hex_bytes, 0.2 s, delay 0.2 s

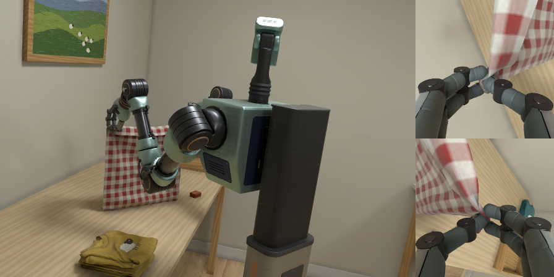R -63 289 1708, -58 67 47, -26 -70 66, 0, tips 0 -6 142, 12 6 145, -12 6 144. L -338 289 1489, -43 70 57, 46 71 -53, 0, tips 0 6 143, 12 -6 144, -12 -7 144. Base. Camera 646, 2 19 98, 99 -12 0

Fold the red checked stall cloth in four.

83D8128428518087FEFFF8008008008008008008008008007B47DB839800800800FF8800800800800800800800800800800800800
